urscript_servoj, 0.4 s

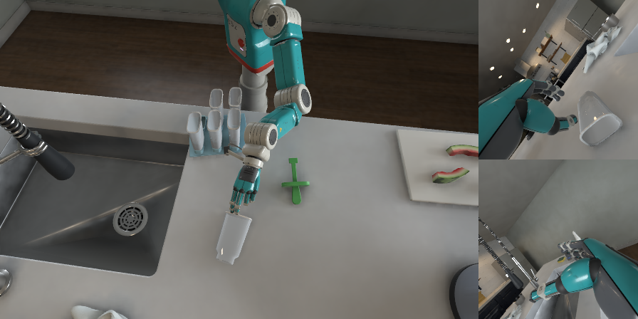R joints 147 10 -95 141 -132 117 30, 272 31 301, 79 60 12, 58 -80 14, 63, tips 10 -8 81, 14 69 82, 3 70 83, -8 70 80, -19 69 68. L joints 36 50 7 76 17 -48 22, 434 470 85, 47 33 -82, -67 -47 -58, 30, tips 10 -11 82, 15 -51 83, 4 -51 83, -7 -26 44, -14 -26 39. Torso joints 392. Camera 570 666 695, -30 -41 -86, -80 61 -1
servoj([2.5659, 0.1700, -1.6573, 2.4544, -2.3101, 2.0368, 0.5295]) # right
rq_move(0) # right
set_thumb([0.010, -0.008, 0.081]) # right
set_index([0.014, 0.069, 0.082]) # right
set_middle([0.003, 0.070, 0.083]) # right
set_ring([-0.008, 0.070, 0.080]) # right
set_little([-0.019, 0.069, 0.068]) # right
servoj([0.6208, 0.8785, 0.1187, 1.3277, 0.3026, -0.8357, 0.3904]) # left
rq_move(134) # left
set_thumb([0.010, -0.011, 0.082]) # left
set_index([0.015, -0.051, 0.083]) # left
set_middle([0.004, -0.051, 0.083]) # left
set_ring([-0.007, -0.026, 0.044]) # left
set_little([-0.014, -0.026, 0.039]) # left
set_torso([0.392])

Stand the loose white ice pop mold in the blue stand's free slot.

servoj([2.5849, 0.1808, -1.6404, 2.4385, -2.2999, 2.0207, 0.5042]) # right
servoj([0.6403, 0.8756, 0.1404, 1.3457, 0.3094, -0.8695, 0.3623]) # left
set_ring([-0.006, -0.026, 0.043]) # left
set_torso([0.378])
